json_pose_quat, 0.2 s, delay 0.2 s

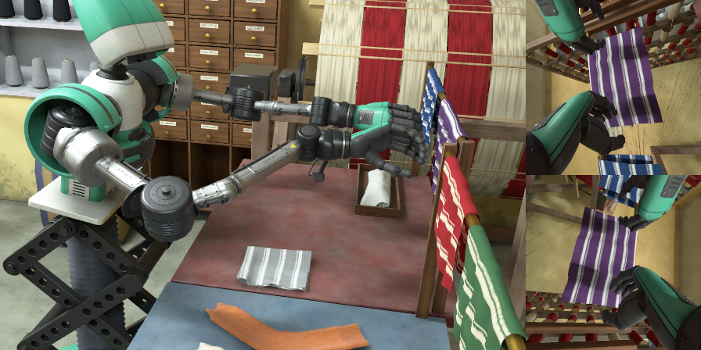R 761 -114 1087, 86 -43 -27, 50 80 34, 40, tips 15 20 124, 21 74 125, 4 74 125, -13 75 122, -27 76 110. L 767 111 1086, 86 43 -28, -50 80 -33, 40, tips 15 -19 124, 21 -74 126, 4 -74 125, -13 -75 122, -27 -77 109. Base. Camera 641 -1246 1513, -15 91 -39, 98 18 3
{"right": {"position": [0.761, -0.114, 1.087], "rotation": [0.603, 0.316, 0.731, -0.030], "gripper": 0.040, "thumb": [0.015, 0.020, 0.124], "index": [0.021, 0.074, 0.125], "middle": [0.004, 0.074, 0.125], "ring": [-0.013, 0.075, 0.122], "little": [-0.027, 0.076, 0.110]}, "left": {"position": [0.767, 0.111, 1.086], "rotation": [0.601, -0.315, 0.734, 0.034], "gripper": 0.040, "thumb": [0.015, -0.019, 0.124], "index": [0.021, -0.074, 0.126], "middle": [0.004, -0.074, 0.125], "ring": [-0.013, -0.075, 0.122], "little": [-0.027, -0.077, 0.109]}, "base": [0.000, 0.000, 0.000]}

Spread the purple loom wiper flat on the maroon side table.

{"right": {"position": [0.760, -0.115, 1.069], "rotation": [0.664, 0.208, 0.706, -0.134], "thumb": [0.015, 0.019, 0.124], "index": [0.021, 0.075, 0.125]}, "left": {"position": [0.765, 0.112, 1.067], "rotation": [0.660, -0.207, 0.709, 0.140], "thumb": [0.015, -0.020, 0.124], "middle": [0.004, -0.074, 0.126], "little": [-0.027, -0.076, 0.109]}}
